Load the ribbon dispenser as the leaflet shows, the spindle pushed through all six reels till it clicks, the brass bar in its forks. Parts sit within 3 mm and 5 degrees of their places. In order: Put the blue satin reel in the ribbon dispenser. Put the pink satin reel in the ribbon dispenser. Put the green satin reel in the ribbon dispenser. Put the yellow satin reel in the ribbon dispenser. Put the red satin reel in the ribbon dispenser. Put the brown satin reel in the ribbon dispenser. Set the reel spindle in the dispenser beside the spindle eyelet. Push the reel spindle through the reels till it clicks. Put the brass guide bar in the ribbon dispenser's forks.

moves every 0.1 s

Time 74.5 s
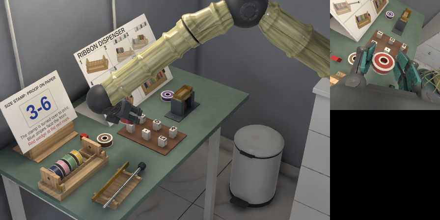C536 R475747586529571564591500458055e559641562

R498493497495518503500
R498493497495518503500
R498494497495518503500
R498494497495518503500
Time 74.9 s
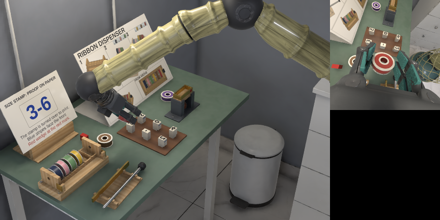C536 R474744585541577549576500435055e557644566

R497494497496518504500
R496495497496518504500
R496495497496518505500
R496495497497518505500e500504514
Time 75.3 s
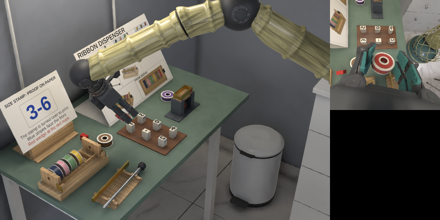C536 R472742584547582534558500419055e556647570

R496495497497518505500
R495496497497518505500
R494497496498518505500
R494496496498517506500
